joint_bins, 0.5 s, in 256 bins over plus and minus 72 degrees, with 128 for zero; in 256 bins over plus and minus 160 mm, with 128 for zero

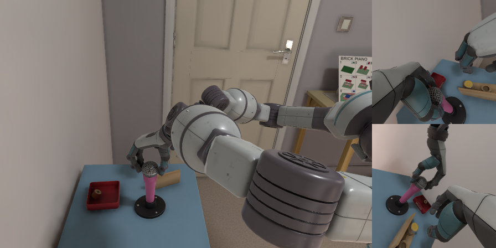R joints 72 55 -33 119 53 -62 8, 757 -230 167, 38 0 -92, 75 58 31, 31, tips 21 33 153, 33 84 154, 9 84 154. L joints 139 23 -111 98 71 -56 69, 796 -77 175, 1 0 -100, -96 28 -1, 53, tips 25 -20 154, 30 -93 155, 5 -93 154. Torso joints 411. Camera 648 692 781, 4 -87 -48, -99 -9 6

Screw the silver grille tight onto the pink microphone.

128 128 128 128 128 128 128 66 128 128 128 128 128 128 128 128 128 128 127 128 128 126 124 136 131 126 130 128 128 125 128 128 125 128 128
